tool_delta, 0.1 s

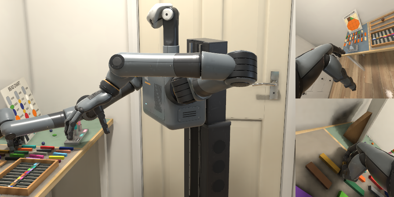R -623 640 1704, -2 100 6, 0 -6 100, 2, tips 18 32 107, 25 58 109, 6 44 75, -13 40 66. L -192 378 1155, -6 100 -1, 92 6 38, 96, tips 17 13 122, 29 -106 123, 6 -107 125, -18 -107 121. Base. Camera 639, -1 23 97, 100 2 0

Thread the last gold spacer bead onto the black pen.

R500501502500500500501t500499500i500498499m500501499r500500499 L500500500 B500500500
